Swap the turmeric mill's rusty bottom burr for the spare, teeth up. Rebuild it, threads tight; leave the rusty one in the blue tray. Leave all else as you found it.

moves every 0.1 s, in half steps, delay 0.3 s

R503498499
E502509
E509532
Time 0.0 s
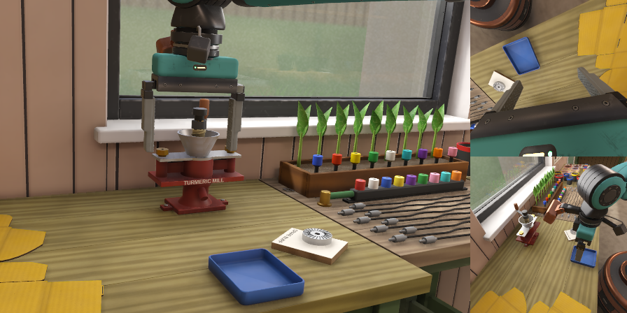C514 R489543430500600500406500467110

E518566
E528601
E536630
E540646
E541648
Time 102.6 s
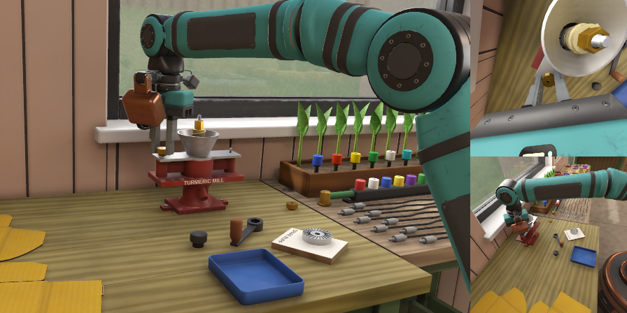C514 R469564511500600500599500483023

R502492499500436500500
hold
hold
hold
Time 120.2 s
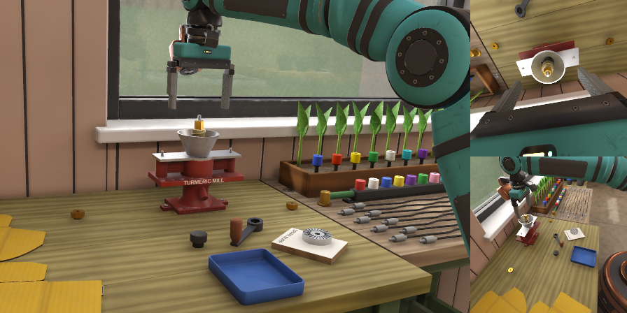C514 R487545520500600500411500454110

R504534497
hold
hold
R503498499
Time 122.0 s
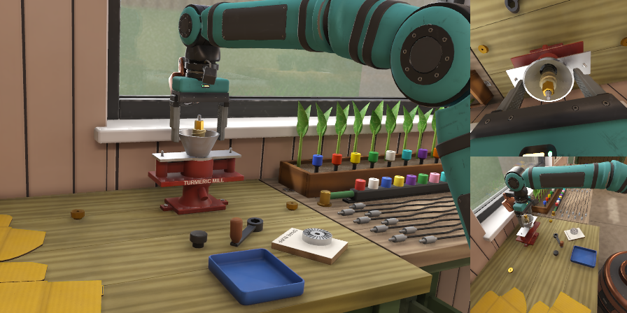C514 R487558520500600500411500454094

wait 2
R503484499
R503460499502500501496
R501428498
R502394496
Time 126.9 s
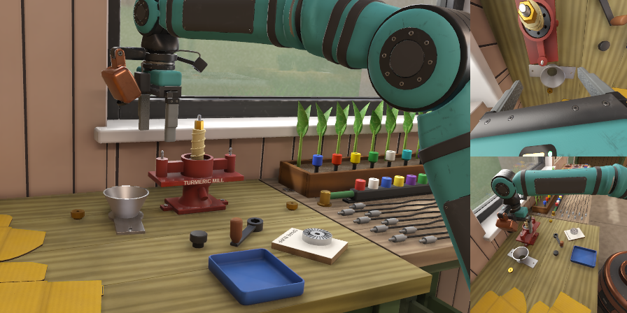C514 R469550509500600500560500420110

R570488544501456499500
R544542528502470499500
R522580513500484500500
R509598503
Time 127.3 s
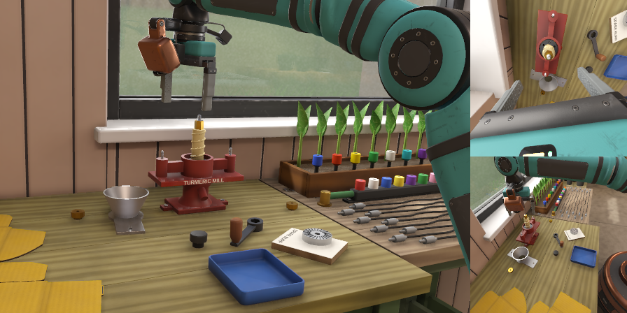C514 R483538518499600500579500438110

R504590500
R503570498
R503546498
hold
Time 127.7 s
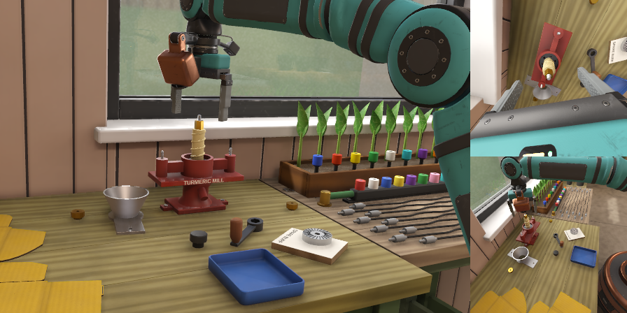C514 R487549520500600500585500447110

R503508498
hold
hold
hold
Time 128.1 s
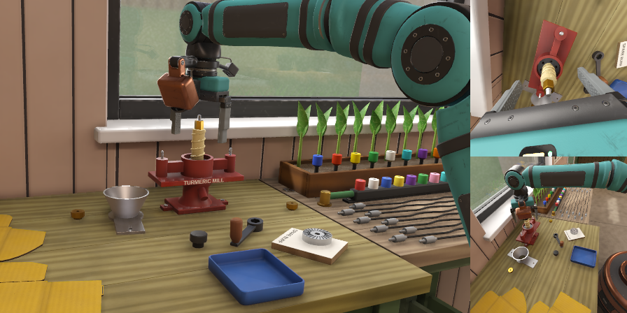C514 R487557520500600500585500447110

R502496499500500500460
R502496499500500500460
R502496499500500500460
R502498499500500500460
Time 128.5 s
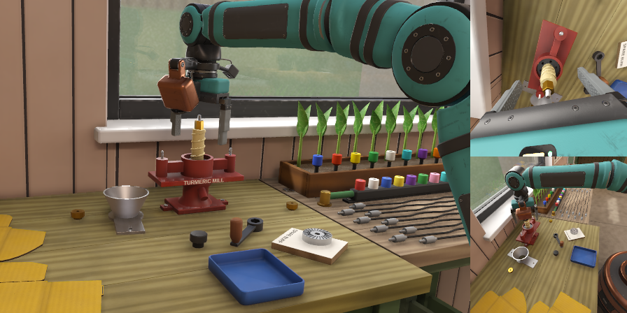C514 R487557520500600500585500447097

R502498499500500500460
R503498498500500500464
hold
hold
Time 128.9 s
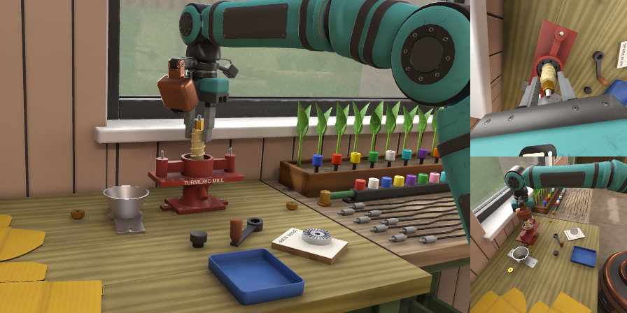C514 R487557520500600500585500447029

R502494499
R502474499
R502448499
R503412498
R503386498
R503370498
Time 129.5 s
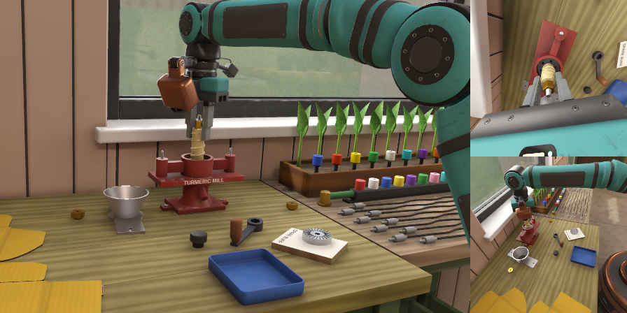C514 R487555520500600500585500447029

R504366500
R517384504
R534414509500502500500
R563470517500504500500
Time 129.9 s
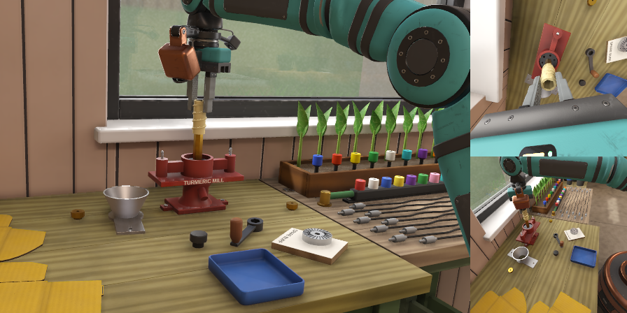C514 R487537520500600500585500447029

R589522524500506500500
R604568529500508500500
R605594529500508500500
R601608529
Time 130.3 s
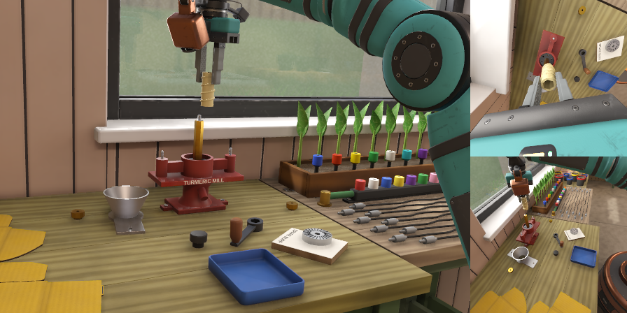C514 R494528522500600500584500445029

R596614527502506499500
R590620525
R585624523502506499500
R576628520500506500500
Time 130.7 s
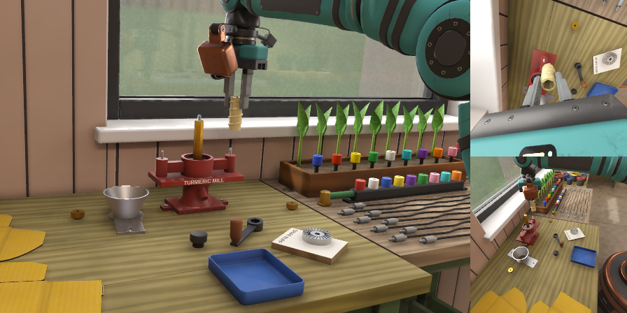C514 R509544527500600500582500443029

R565630518
R550624513500504500500
R536614508
R520592503500502500500
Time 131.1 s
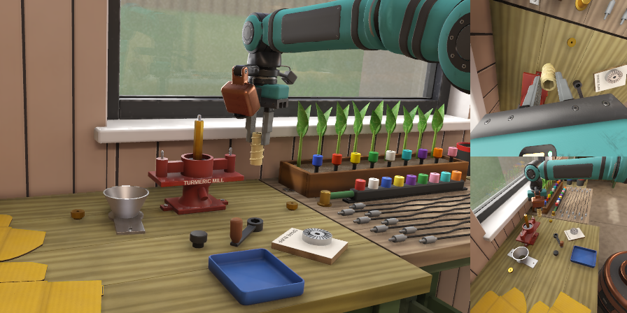C514 R521564531500600500580500440029

R510566500
R504538499
hold
hold
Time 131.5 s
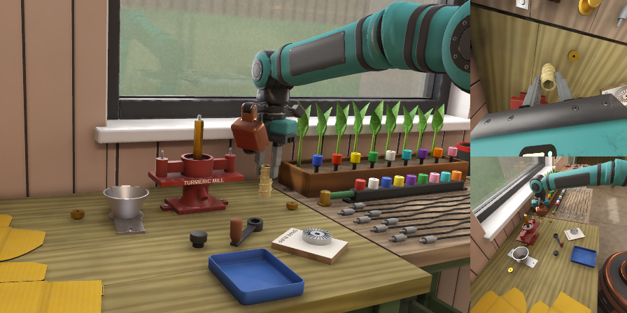C514 R526581532500600500579500439029

hold
hold
hold
R502500499500500500518
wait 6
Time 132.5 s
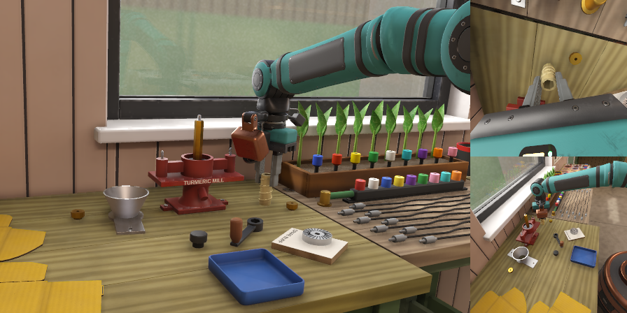C514 R526583532500600500579500439029

hold
R500484497
R502464499
R500434497
R499406498
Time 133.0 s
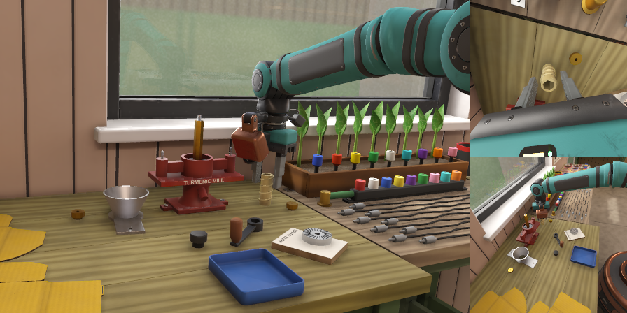C514 R526583532500600500579500439047

R485388494
R465380487500496500500
R441382480
R422386474500494500500
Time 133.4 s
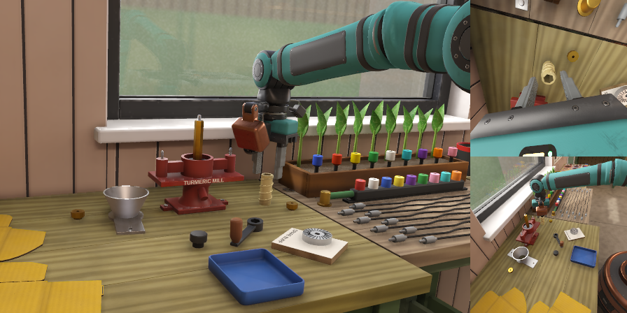C514 R526574532500600500579500439047

R408394471500494500500
R402398468
R396402467500494500500
R394408466500494500500
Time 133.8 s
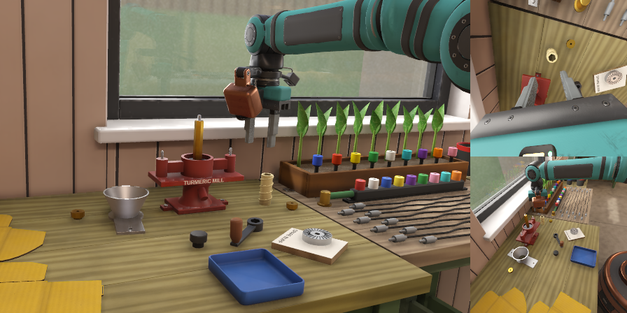C514 R517556530500600500580500441047

R394420465500494500500
R395438466500494500500
R412476471
R442528482501496502500
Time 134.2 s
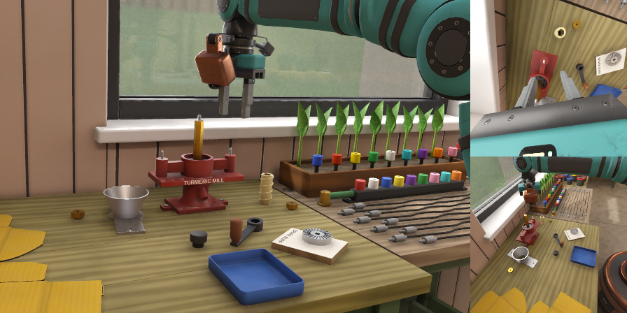C514 R501541525500600500582500443047

R471570488
R492592496
R501588497
R501570497
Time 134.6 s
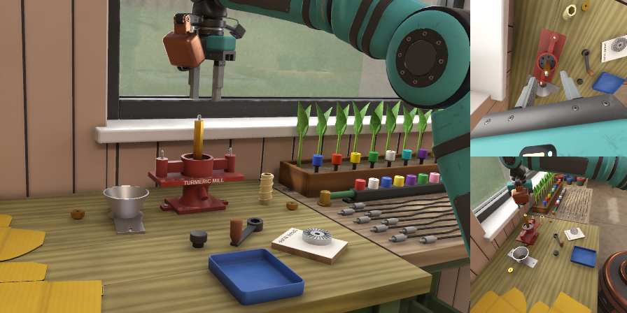C514 R487538521501600500584500445047

R502546499
hold
R503508498
hold
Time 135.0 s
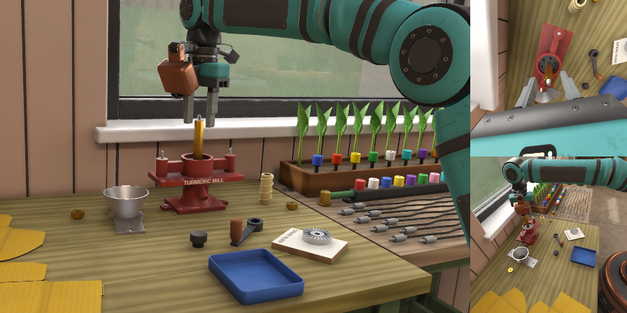C514 R487552520500600500584500446047

hold
hold
R502496499500500500460
R502496499500500500460
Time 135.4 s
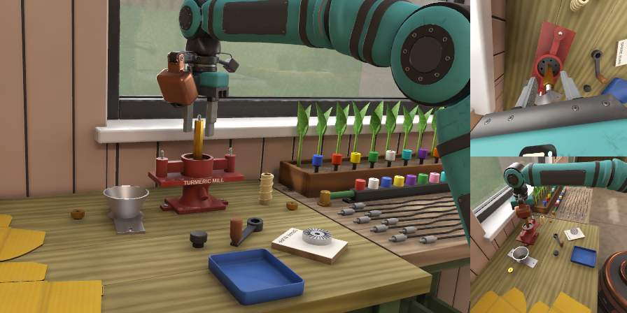C514 R487554520500600500584500446047

R502496499500500500467
hold
R502494499
R502472499
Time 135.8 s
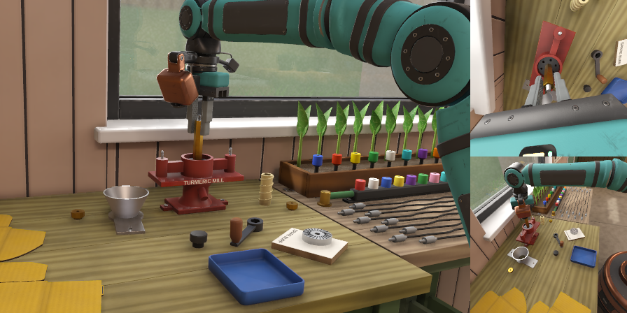C514 R487554520500600500584500446017

R503444498
R503408498
R503382498
R503364501
R503360501
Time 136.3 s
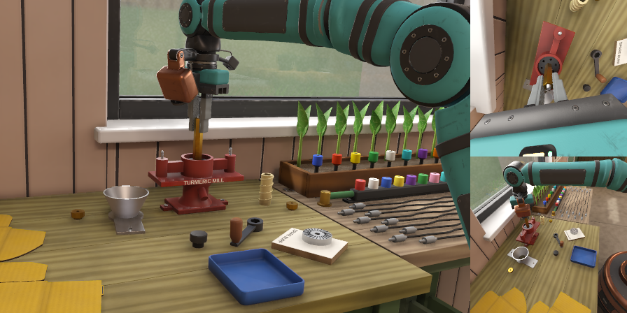C514 R487550520500600500584500446017

R506364501500496500500
R512382507500492500500
R532436524500484500500
R555502546500476500500
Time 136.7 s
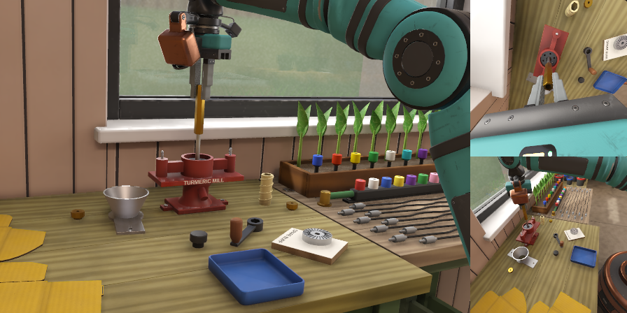C514 R487530520500600500584500446017

R572562562500472500500
R578596566500470500500
R577610564500472500500
R575618563500472500500
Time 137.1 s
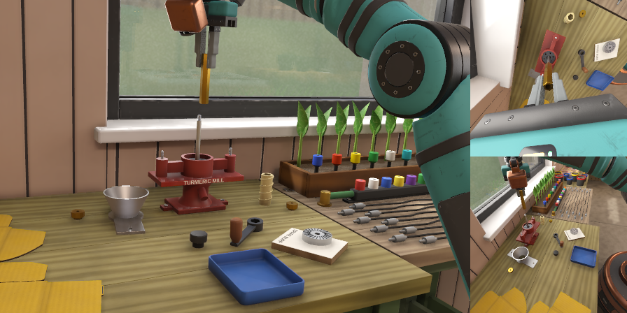C514 R491521525500600500588500453017

R572624561500474500500
R568628558500474500500
R563632553500476500500
R558632548502478499500
